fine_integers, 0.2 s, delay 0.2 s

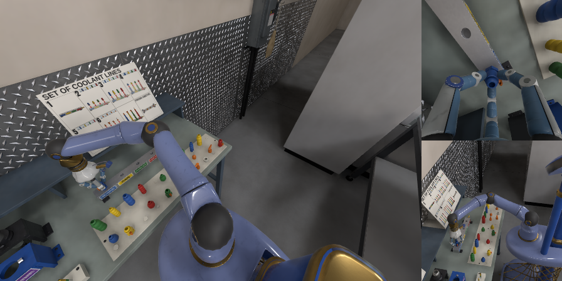R 594 159 70, -1 0 -100, -49 87 0, 25, tips 0 -20 147, 18 10 147, -19 11 147. Base. Camera -9 90 730, 43 -52 -74, -77 -64 0
59427,15942,7020,7976,-30318,-37,2503,0,-1956,14711,1761,1003,14702,-1873,1099,14691,0,0,0

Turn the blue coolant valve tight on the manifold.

59456,15931,6818,8041,-30330,-52,640,0,-1135,14262,672,354,14109,-825,542,14142,-17,1,-1
